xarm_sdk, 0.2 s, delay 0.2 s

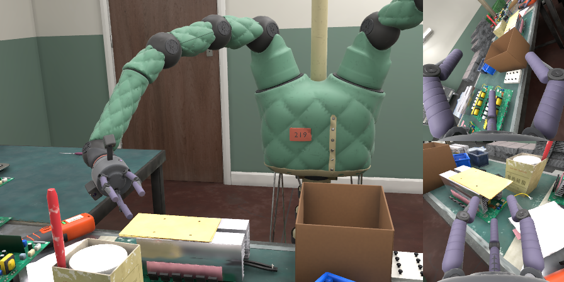R 744 -366 860, 75 64 -17, 62 -60 49, 51. L 595 295 993, 52 -85 -7, -81 -47 -34, 102. Camera 1592 39 1236, -93 -24 -27, -24 97 -4
right.set_servo_cartesian([744.5, -365.7, 859.6, 108.6, -58.6, 114.4])
right.set_gripper_position(428)
left.set_servo_cartesian([594.8, 294.8, 993.3, -101.9, -69.5, -137.5])
left.set_gripper_position(850)

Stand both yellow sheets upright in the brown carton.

right.set_servo_cartesian([743.3, -363.2, 849.8, 106.0, -58.9, 116.6])
left.set_servo_cartesian([594.3, 295.4, 993.0, -101.6, -69.5, -137.8])
